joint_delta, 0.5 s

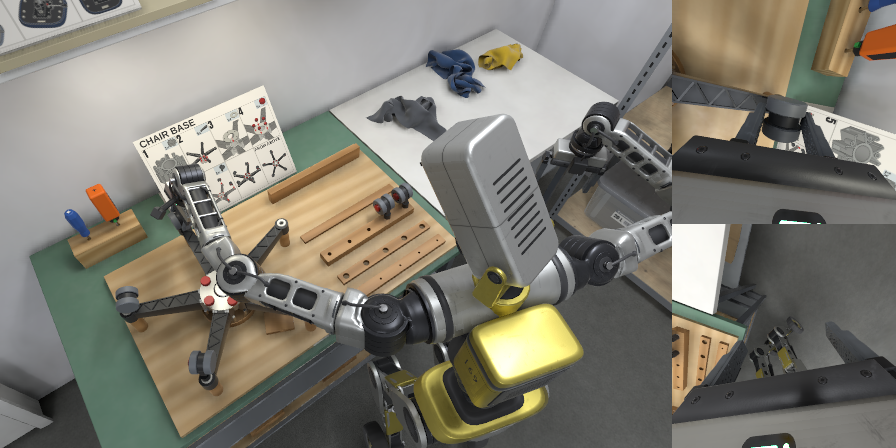R joints 134 89 -109 122 -76 110 -110, 300 -380 258, 0 0 -100, -57 -82 0, 110. L joints 82 54 -70 47 60 -79 103, 571 585 169, 24 33 -91, 89 31 35, 49. Torso joints 377. Base. Camera -231 401 1124, 55 -18 -81, -31 -95 -1

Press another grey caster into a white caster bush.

R499500499501499499500500 L501492501487499499489516
